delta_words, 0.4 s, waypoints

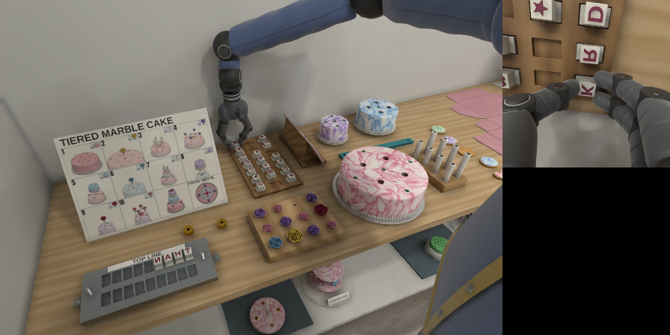R -83 673 978, 0 100 0, -92 0 -39, 17, tips 0 -20 177, 15 19 178, -15 20 178. Camera 1563, -2 64 77, 100 3 0

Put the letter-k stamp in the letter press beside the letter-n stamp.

R right 11 up 44 near 19 ccw 7 close 16t500506498i500497499m500495499
